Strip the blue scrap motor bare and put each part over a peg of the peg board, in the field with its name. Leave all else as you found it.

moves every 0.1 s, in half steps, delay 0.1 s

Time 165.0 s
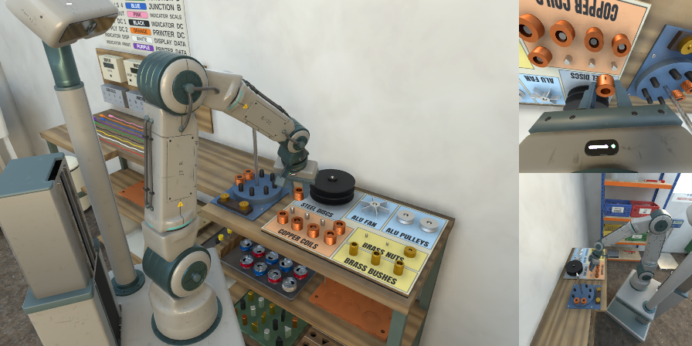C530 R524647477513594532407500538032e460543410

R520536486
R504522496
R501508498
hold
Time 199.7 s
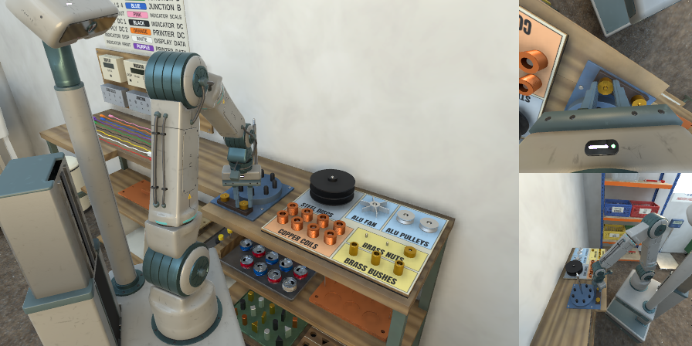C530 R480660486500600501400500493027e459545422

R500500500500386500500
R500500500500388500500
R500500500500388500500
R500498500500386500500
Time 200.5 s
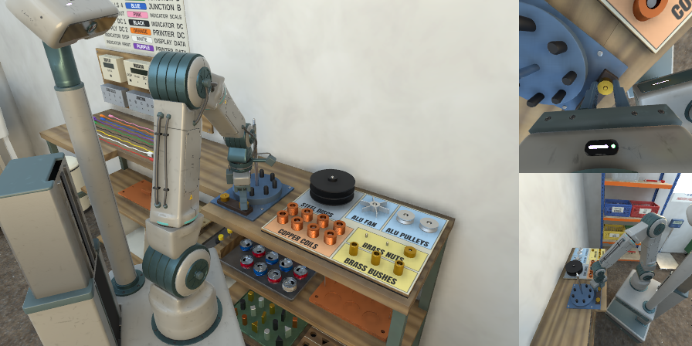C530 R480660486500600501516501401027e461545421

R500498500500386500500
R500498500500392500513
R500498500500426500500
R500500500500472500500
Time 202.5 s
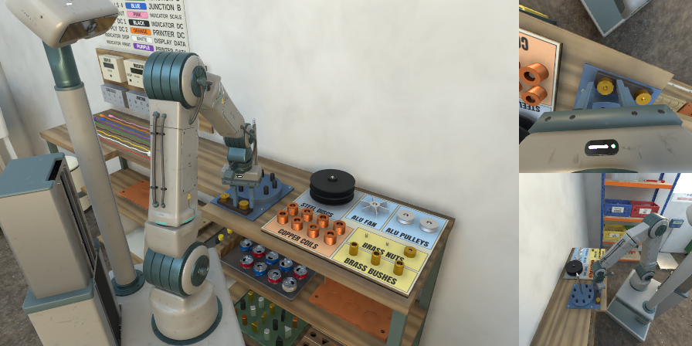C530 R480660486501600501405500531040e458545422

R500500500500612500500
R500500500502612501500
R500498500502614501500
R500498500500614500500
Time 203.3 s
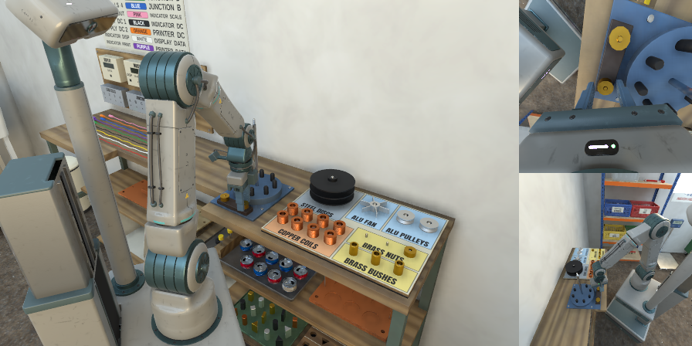C530 R480660486500600501541499591040e456545422

R500500500502614501500
R500500500502614501500
R500498500500612500500
R500498500500606500476
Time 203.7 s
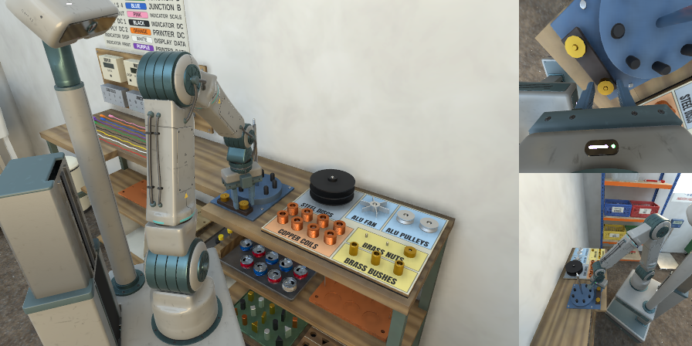C530 R480660486500600501595499531040e455545423

R500500500500574500500
R501500498500536500500
R498500499500512500500
hold
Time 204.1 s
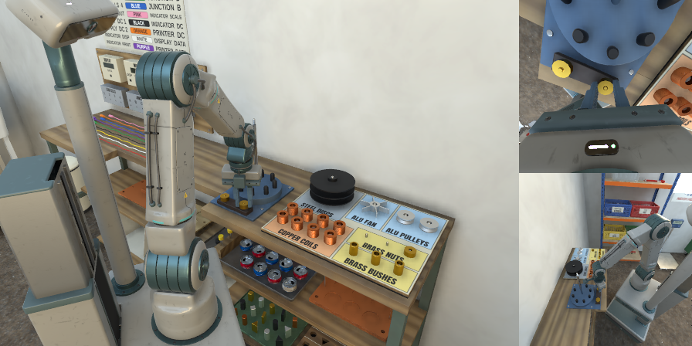C530 R480660486500600501599500486027e455545423

hold
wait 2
R499500497500454500500
R499500497500410500500
R499500497500390500500
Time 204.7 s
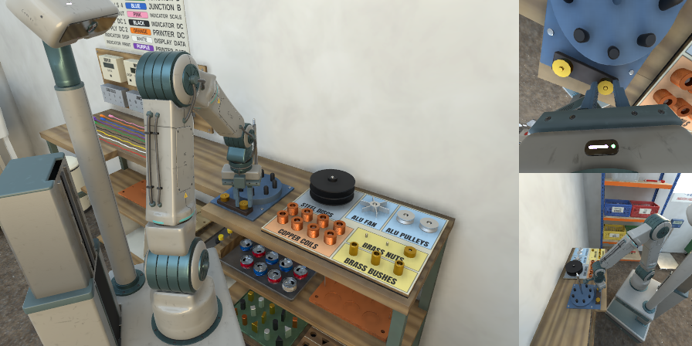C530 R480660486500600501600500497027e455545423

R499500497500388500500
R501500498500386500500
R500500500500386500500
R500500500500388500500
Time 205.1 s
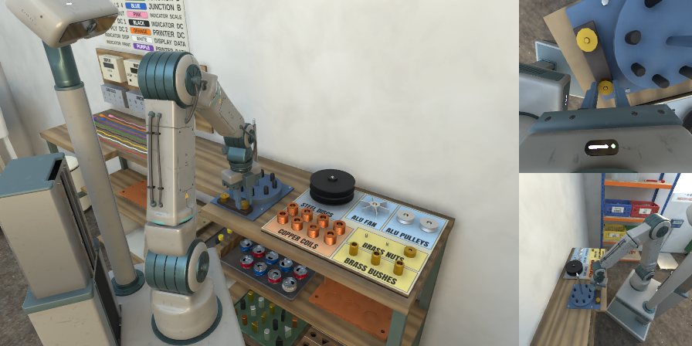C530 R480660486500600501571499570027e456545422

R500500500500388500500
R500500500500388500500e497500501
R500500500500390500500
R500500500501390498500
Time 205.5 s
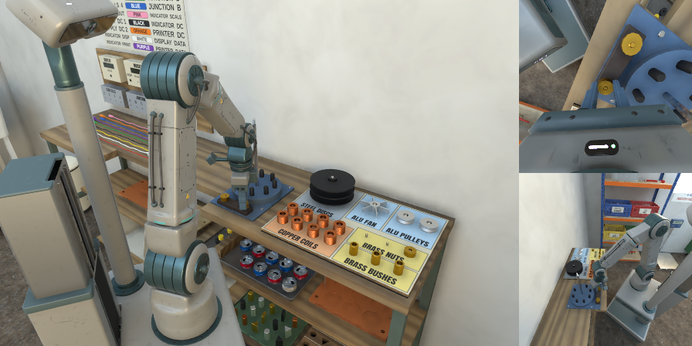C530 R480660486500600501497499600027e457545422

R500500500500390500500
R500500500500390500500
R500500500500388500500
R500500500500388500500
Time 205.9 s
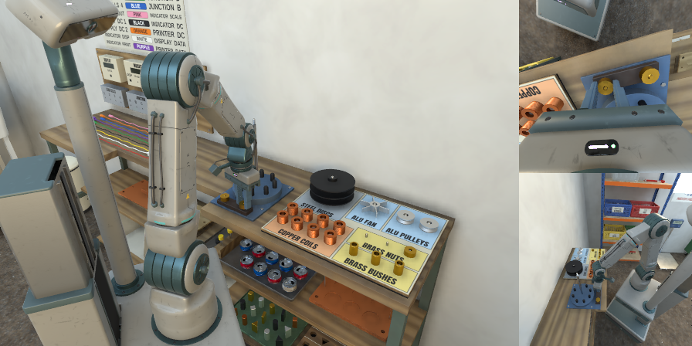C530 R480660486500600501425500566027e457545422

R500500500500390500500
R499500502500390500500
R499500502502390501500
R499500502502390501500
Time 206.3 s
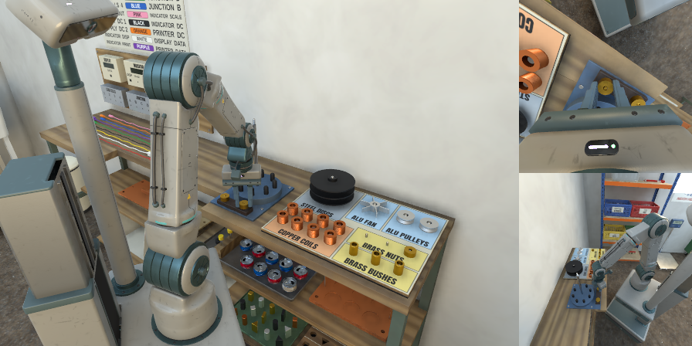C530 R480660486500600500400500491027e459545422

R499500502500388500500
R499500502502388501500
R500500500502398501500
R498496499500436500500
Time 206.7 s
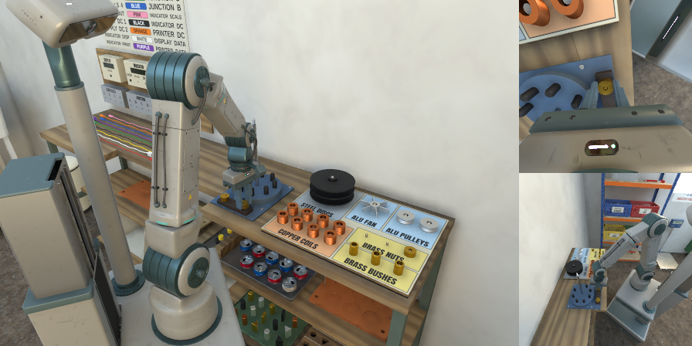C530 R480660486500600500439500421027e460545421

R498494499500476500500
R498494499
hold
R500498500500500500500
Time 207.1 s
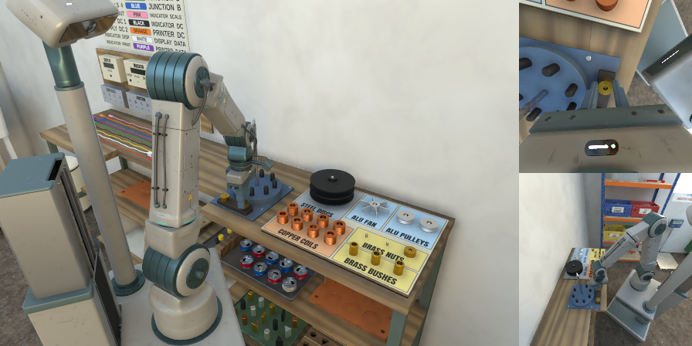C530 R480659486500600501464501407027e460545420

hold
R500496500
R500488500
R500474500
R506454496500504500500
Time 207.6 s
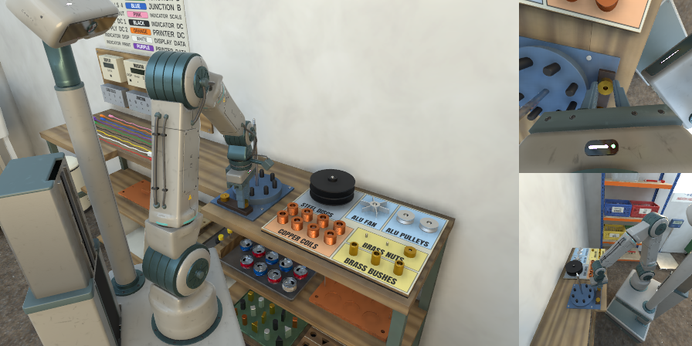C530 R480658486500600501464501407027e460545420

R518444491500508500500
R541458480500518500500
R566480470500526500500
R583496463499532502500
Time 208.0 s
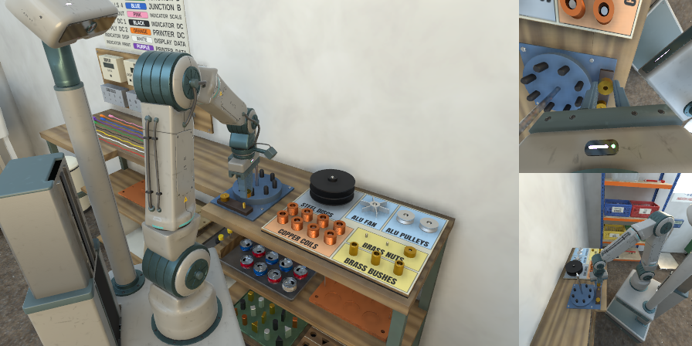C530 R485648484500600501458501409027e457544414

R592500458500536500500
R595500457500538500500
R595500457500536500500
R592502458498536499500
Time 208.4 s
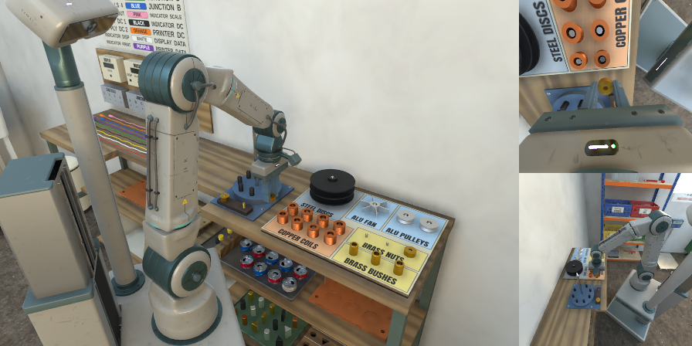C530 R503648475500600501436501423027e460544413

R592502458498538499500
R592500458498538499500
R595500457500536500500
R593502457501536498500e535510519
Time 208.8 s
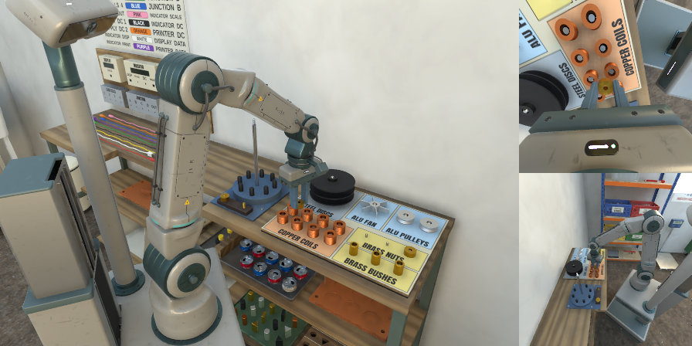C530 R523648466500600500418500443027e467545416

R592502458501536498500
R591500460498536499500
R593500457498538499500
R593500457500538500500
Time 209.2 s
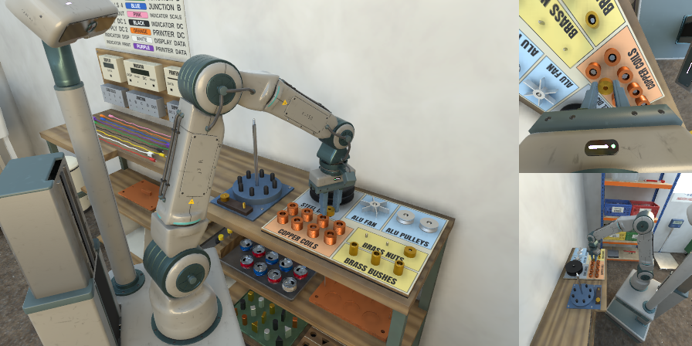C530 R543648457500600501405500467027e476548420

R592500458500536500500
R592502458498536499500
R591506460499536497500
R578520465501530498500
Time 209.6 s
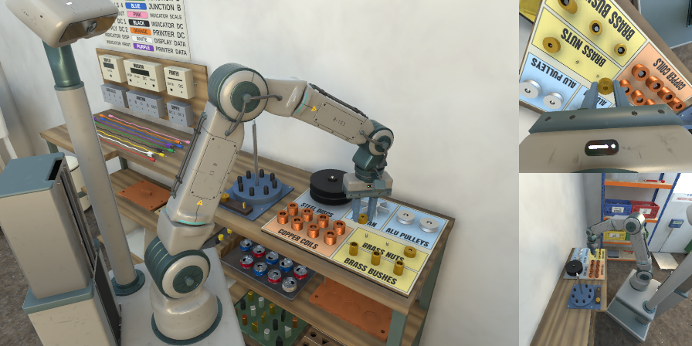C530 R563649448500600500400500495027e488553423

R561536472500522500500
R534538486500514500500
R512530495
R501514498
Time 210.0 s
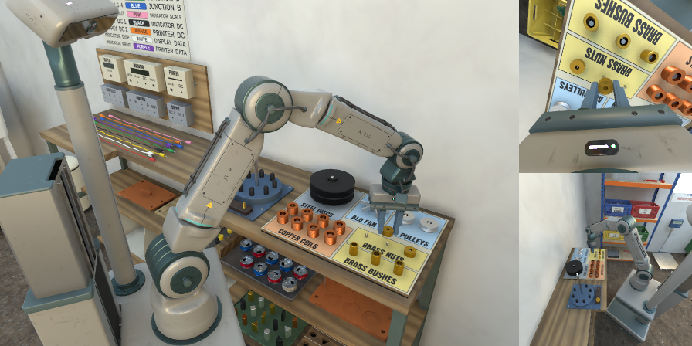C530 R576655442499600500401499512027e499559425

hold
hold
hold
R500506500
R501514498
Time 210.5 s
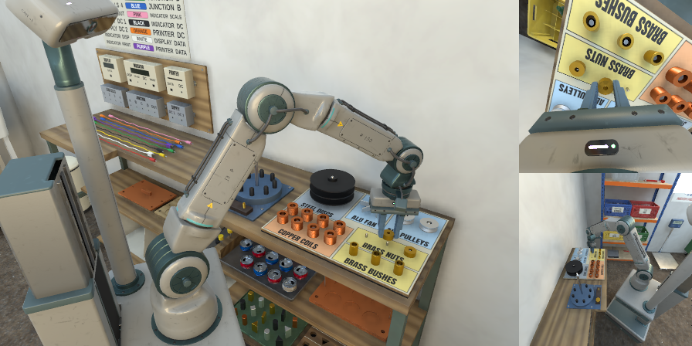C530 R576657442500600500401500513027e499560425

R503522499
R503526499
R501524498
R499518497500500500515
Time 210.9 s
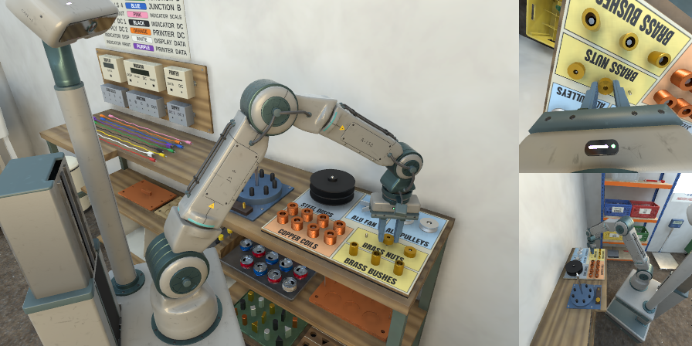C530 R577661442500600500401500513027e501561426

R498510499
hold
hold
hold
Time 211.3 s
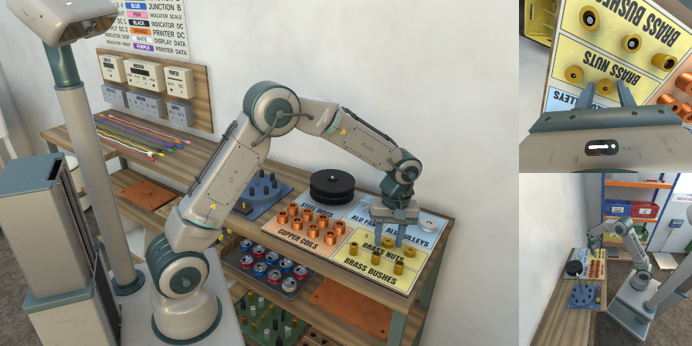C530 R577664442500600500401500513042e502562426

hold
R500486500
R499472502500502500500
R490456506500504500500
R477450511500510500504
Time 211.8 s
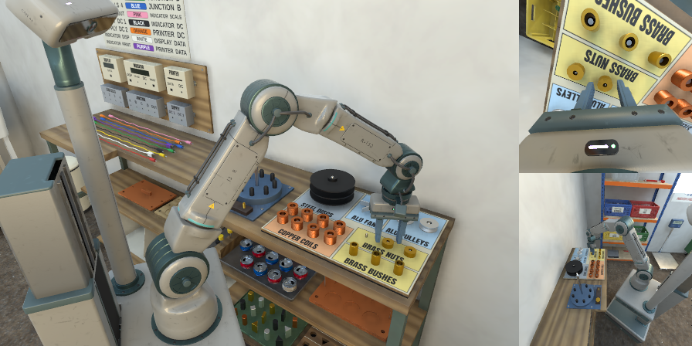C530 R577660442500600500401500514042e501561425

R450458524500520500500
R424474536500528500500
R409484544498534499500
R405484547498538499500
